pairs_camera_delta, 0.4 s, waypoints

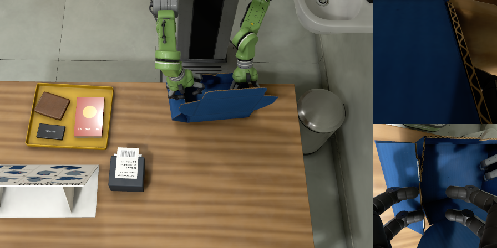R 9 -118 1635, 27 34 90, 95 -25 -19, 34, tips 18 -28 129, 18 22 128, -18 22 128, -18 -23 128. L 232 -90 1755, 6 87 50, 98 -13 11, 5, tips 19 13 129, 18 -8 128, -18 -7 128, -18 14 130. Base. Camera 2399, 4 -40 -92

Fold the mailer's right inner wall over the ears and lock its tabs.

R: position x=+32 y=-6 z=-3 rotation rx=+0.3 ry=-1.0 rz=+0.4 grip=+9 thumb thumb_x=+0 thumb_y=-1 thumb_z=+1 index index_x=+0 index_y=+8 index_z=+3 middle middle_x=+0 middle_y=+7 middle_z=+3 ring ring_x=+0 ring_y=-7 ring_z=+3 | L: position x=+2 y=+4 z=+12 rotation rx=-0.9 ry=+0.8 rz=+0.0 grip=-5 thumb thumb_x=+0 thumb_y=-12 thumb_z=-7 index index_x=+0 index_y=+17 index_z=-12 middle middle_x=+0 middle_y=+16 middle_z=-11 ring ring_x=+0 ring_y=-21 ring_z=-13 | base forward=+0 left=+0 turn_left=+0.0
